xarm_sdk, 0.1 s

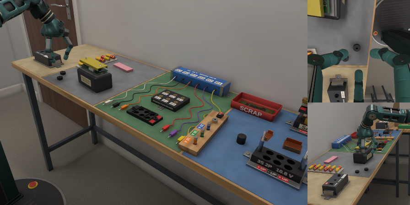R 28 397 912, -1 -3 -100, -59 -81 3, 50, tips 0 -33 153, 29 17 152, -29 17 152. Base. Camera 917 -247 1272, -45 74 -49, 85 53 2
arm.set_servo_cartesian([28.5, 396.5, 912.2, 178.2, -0.7, -36.1])
arm.set_gripper_position(288)
arm.move_thumb(0.0, -32.6, 152.6)
arm.move_index(29.3, 16.9, 152.2)
arm.move_middle(-29.1, 16.8, 152.3)
base.move(0.0, 0.0, 0.0)

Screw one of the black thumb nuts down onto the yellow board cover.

arm.set_servo_cartesian([17.8, 401.2, 878.6, 177.5, 0.0, -33.9])
arm.set_gripper_position(241)
arm.move_thumb(0.0, -28.7, 152.1)
arm.move_index(25.3, 14.7, 151.7)
arm.move_middle(-25.0, 14.0, 151.8)
